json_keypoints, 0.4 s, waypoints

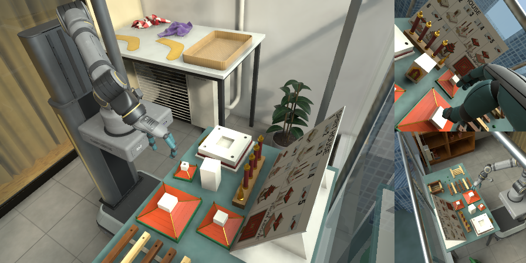R 406 -142 214, -1 0 -100, 100 9 -1, 46, tips 13 13 105, 17 70 106, 3 75 105. Camera 784 -498 708, -44 62 -66, 85 52 -8
{"arm": {"points": [406.4, -142.1, 333.6, 372.8, -145.2, 213.8, 438.8, -139.3, 213.4], "thumb": [13.2, 13.5, 105.3], "index": [17.3, 70.1, 106.0], "middle": [3.5, 74.5, 104.7]}}

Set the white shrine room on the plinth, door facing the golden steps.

{"arm": {"points": [497.7, -43.2, 243.2, 455.9, -50.6, 123.2, 539.6, -35.9, 123.2], "thumb": [13.0, 0.4, 104.6], "index": [17.7, 78.1, 105.1], "middle": [3.5, 78.2, 104.7]}}
